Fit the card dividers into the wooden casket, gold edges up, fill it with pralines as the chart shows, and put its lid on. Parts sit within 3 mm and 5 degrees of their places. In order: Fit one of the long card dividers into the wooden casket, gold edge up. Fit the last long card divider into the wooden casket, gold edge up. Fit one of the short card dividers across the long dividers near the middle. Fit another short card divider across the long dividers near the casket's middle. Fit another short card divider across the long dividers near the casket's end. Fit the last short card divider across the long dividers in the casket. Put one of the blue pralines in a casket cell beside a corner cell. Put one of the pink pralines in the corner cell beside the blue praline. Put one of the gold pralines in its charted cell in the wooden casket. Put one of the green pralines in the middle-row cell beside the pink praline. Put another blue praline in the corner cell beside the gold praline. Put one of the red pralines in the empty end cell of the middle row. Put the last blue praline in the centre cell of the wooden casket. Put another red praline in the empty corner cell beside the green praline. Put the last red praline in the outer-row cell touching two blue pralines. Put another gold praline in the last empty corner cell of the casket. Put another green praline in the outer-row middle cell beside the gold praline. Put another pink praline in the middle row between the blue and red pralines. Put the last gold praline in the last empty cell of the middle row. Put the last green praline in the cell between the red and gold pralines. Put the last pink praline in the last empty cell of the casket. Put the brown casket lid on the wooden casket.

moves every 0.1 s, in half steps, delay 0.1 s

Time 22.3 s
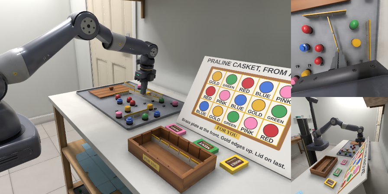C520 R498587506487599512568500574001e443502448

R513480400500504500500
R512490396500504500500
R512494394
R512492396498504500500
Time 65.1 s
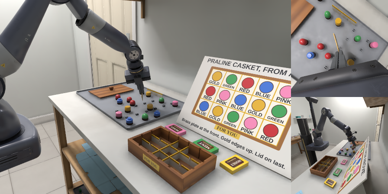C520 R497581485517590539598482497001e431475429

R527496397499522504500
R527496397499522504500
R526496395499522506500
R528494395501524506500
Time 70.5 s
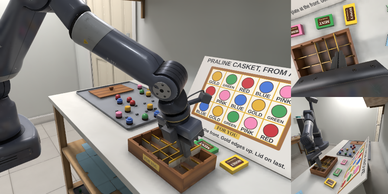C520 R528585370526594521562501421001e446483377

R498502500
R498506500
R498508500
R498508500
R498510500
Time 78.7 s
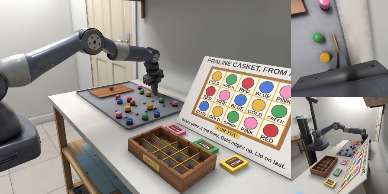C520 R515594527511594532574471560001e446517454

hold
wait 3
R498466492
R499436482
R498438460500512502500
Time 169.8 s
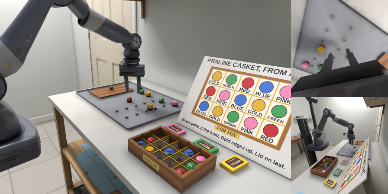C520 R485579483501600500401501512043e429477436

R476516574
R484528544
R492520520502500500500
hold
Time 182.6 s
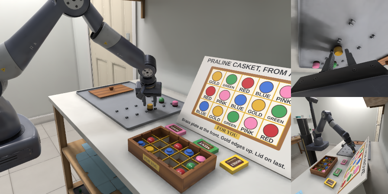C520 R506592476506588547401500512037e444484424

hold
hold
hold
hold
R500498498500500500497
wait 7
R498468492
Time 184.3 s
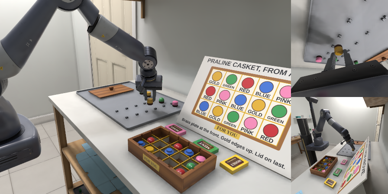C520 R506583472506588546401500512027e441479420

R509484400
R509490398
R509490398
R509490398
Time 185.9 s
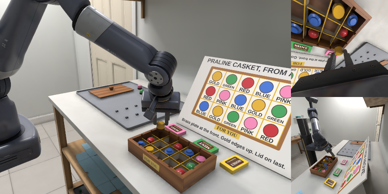C520 R513580406505588546401500512027e443477388

hold
hold
R498498502
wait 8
R500514498
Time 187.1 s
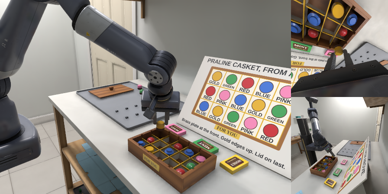C520 R513580406506588546401500512027e443477388

R500528498
R498534498
R498530500500498500503
R498516500
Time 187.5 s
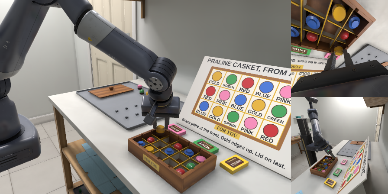C520 R513585406505588546401500512027e445479387

hold
hold
hold
hold
R499472506
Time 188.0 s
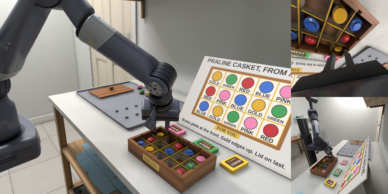C520 R513587406505588547401500511030e446481387

R500448520500500498503
R504456552496500499500
R506484582490500502500
R509496596490500502500
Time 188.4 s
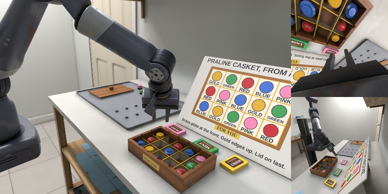C520 R514579414505589544401500511033e443477391

R507498598490500500503
R509498596490502500500
R507498597492500502500
R507498597492500502500
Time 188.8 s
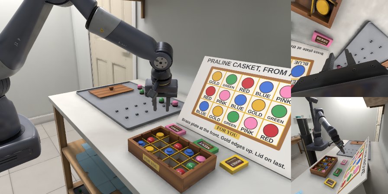C520 R516579435504593537401500512036e443478403

R507498598490500500504
R507498598490500500500
R507498597492500500500
R507498597492500502500
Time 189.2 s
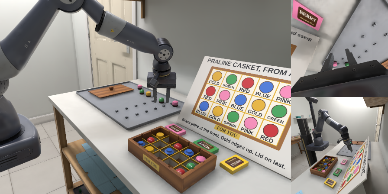C520 R518579456503595530401500512040e445481415

R507496597492500502504
R507498597492500500500
R508498594492500500500
R508498594490500500500
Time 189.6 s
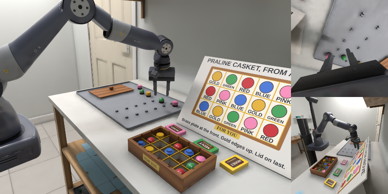C520 R519579478503597523401500511044e447489428

R505500591490502500500
R503514567
R502528542498500500503
R501522518
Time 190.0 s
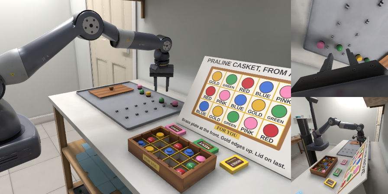C520 R521581495502598517401500512044e450502440

hold
hold
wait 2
R500498498
hold
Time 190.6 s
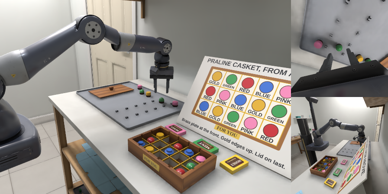C520 R521583496502599517401500512047e450506442

hold
hold
hold
R500498498
R499498496
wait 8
R501516504500500500490
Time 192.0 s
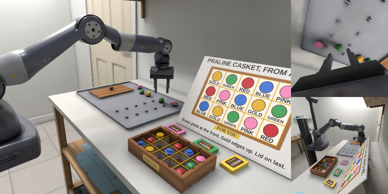C520 R521583496502599517401500512047e450506441

R502534510
R500540510
R500532508
R501528504
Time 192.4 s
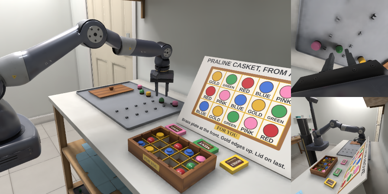C520 R521589498502599517401500512037e452510443

R500524502
R498514500
R498504498
hold
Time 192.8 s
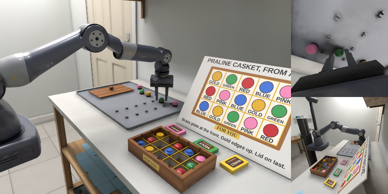C520 R521595499502599517401500512037e452513444

R500498498502500500487
hold
R500498498500500500500
hold
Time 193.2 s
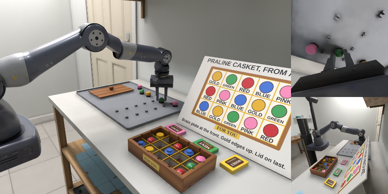C520 R521595499502598518401500512027e452513443

hold
hold
R498466492
R498436480
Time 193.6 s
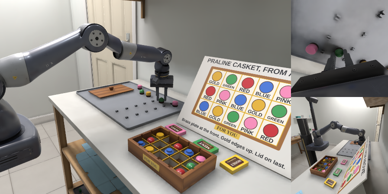C520 R521594498502598517401500512027e452513444

R494440446500506500500
R489466412500512500500
R490480394500514500500
R489488390500512500500
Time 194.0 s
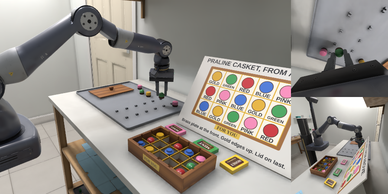C520 R520584485504598518402500518027e449499437

R489494392498512500500
R489492390498514500500
R489494392500514500500
R489494390500514500500
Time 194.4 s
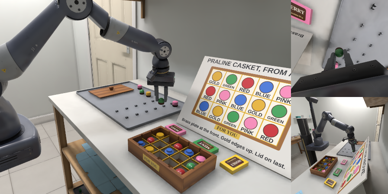C520 R518582461505598517404500527027e446486424

R487492390498512502500
R487492390498512502500
R489492390500514500500
R489492392500514500500
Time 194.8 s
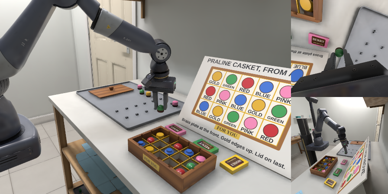C520 R516581437506598516407500537027e443479413

R489494390498512500500
R489494392498512500500
R489492390500514500500
R487492392500514500500
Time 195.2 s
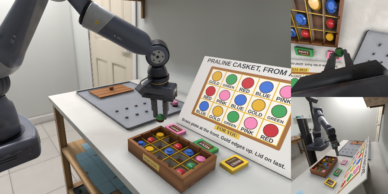C520 R514580414508598516411500546027e440474401

R487494390498514500500
R489494392498512500500
R489494392500512500500
R488496396500512500500
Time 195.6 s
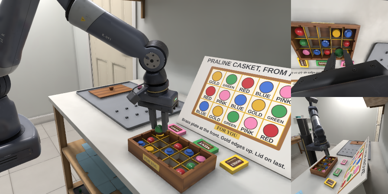C520 R511579390509598515416500554027e437472391

R491512422498510500500
R495528452498506500500
R498522480
hold
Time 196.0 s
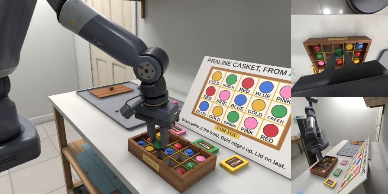C520 R510582375510598514420500560027e438473383

R498498500
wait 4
R498500502
hold
hold
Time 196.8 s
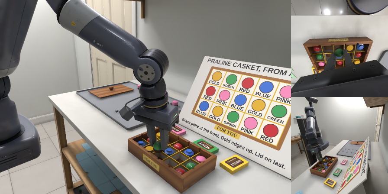C520 R510582375510599514420500559027e438474383

hold
R500498500
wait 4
R500514500
R502530500
R502536500
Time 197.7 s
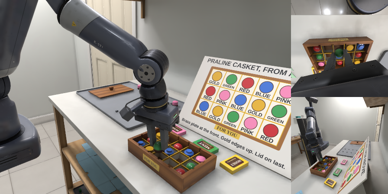C520 R510583376510599514420500559027e439474383

R500530500500500498510
R498518500
hold
hold
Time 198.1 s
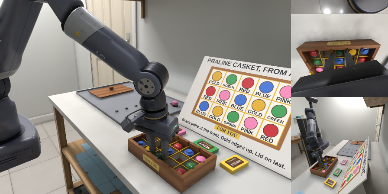C520 R510590375511598514420500559035e442477382

hold
R498500500500500500493
hold
R500498500
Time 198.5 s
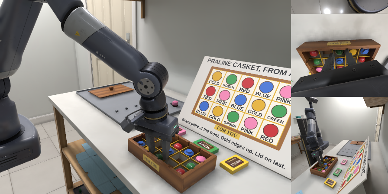C520 R510590376511598514420500559033e441477382

hold
hold
hold
R499468506
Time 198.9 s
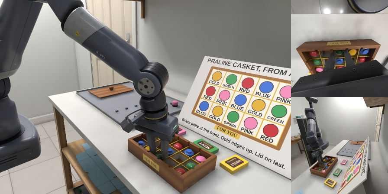C520 R510590376511598514420500559030e441477382

R501440514500498500500
R506446529496488499500
R509472547492478500503
R512490563489470498500
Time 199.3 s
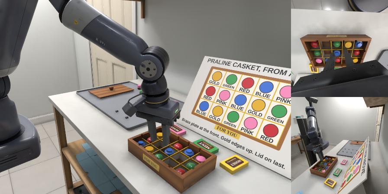C520 R511581380510599512416502555030e438473385

R515494575489466496500
R516496580489466496500
R518498580487466498500
R517500578487466498500
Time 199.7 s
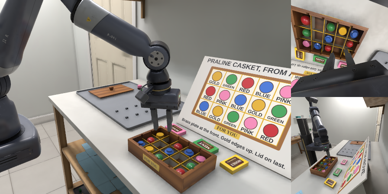C520 R515580396510599506405508531033e439473393

R515498579489464496503
R515498579489464496500
R515498579489466498500
R518496580489466498500
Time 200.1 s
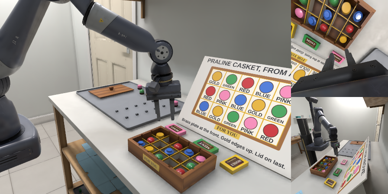C520 R519580413511599500401511504036e441475403

R517496578489466496500
R517498578487466496500
R517498578487466496504
R517498578489466498500
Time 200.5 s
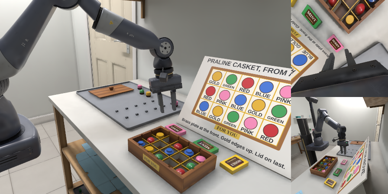C520 R523579431514599494403512477036e443479413

R515496579489466498500
R517496578489466496500
R518496580489464496500
R517496576489466496500
